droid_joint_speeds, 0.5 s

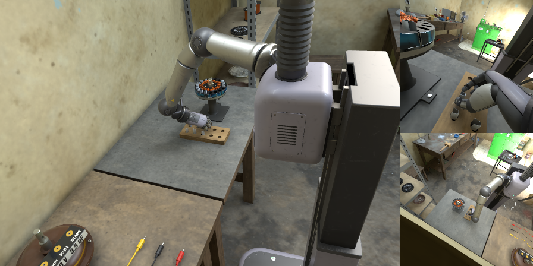R joints 104 23 13 79 131 77 41, 386 -330 840, -7 -54 -84, -99 13 0, 8, tips 13 24 104, 13 54 105, 5 37 63, -9 34 56. Torso joints 816. Base. Camera 27 625 1586, 30 -73 -61, -95 -30 -11

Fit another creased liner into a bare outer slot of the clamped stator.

[0.00, 0.00, 0.00, 0.00, 0.00, 0.00, 0.00, 1.00, -0.001, 0.015, 0.000, 0.002, -0.019, 0.000, 0.000, 0.000, 0.000, 0.000, 0.000, 0.000, 0.000, 0.000, 0.000, 0.000]
